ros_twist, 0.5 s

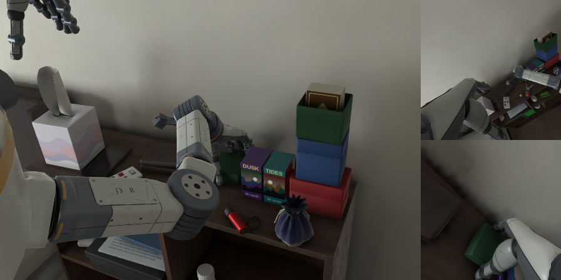R 600 -220 18, -1 -18 -98, 100 -1 -1, 94, tips 15 -6 125, 21 102 125, 4 103 125, -12 103 122, -28 102 103. L 319 -62 419, 0 0 -100, -100 0 0, 96, tips 15 12 123, 21 -106 124, 4 -106 125, -13 -107 122, -28 -104 102. Camera -135 -589 617, 74 41 -53, 44 -89 -8

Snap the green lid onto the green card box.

right_twist: {linear: {x: 0.000, y: 0.000, z: 0.000}, angular: {x: 0.00, y: 0.00, z: 0.00}}
right_gripper: {position: 0.060}
right_thumb: {thumb_x: 0.000, thumb_y: 0.029, thumb_z: 0.001}
right_index: {index_x: 0.000, index_y: -0.026, index_z: 0.000}
right_middle: {middle_x: 0.000, middle_y: -0.030, middle_z: 0.000}
right_ring: {ring_x: 0.000, ring_y: -0.028, ring_z: 0.000}
right_little: {little_x: 0.000, little_y: -0.012, little_z: 0.006}
left_twist: {linear: {x: 0.000, y: 0.000, z: 0.000}, angular: {x: 0.00, y: 0.00, z: 0.00}}
left_gripper: {position: 0.096}
left_thumb: {thumb_x: 0.000, thumb_y: 0.000, thumb_z: 0.000}
left_index: {index_x: 0.000, index_y: 0.000, index_z: 0.000}
left_middle: {middle_x: 0.000, middle_y: 0.000, middle_z: 0.000}
left_ring: {ring_x: 0.000, ring_y: 0.000, ring_z: 0.000}
left_little: {little_x: 0.000, little_y: 0.000, little_z: 0.000}
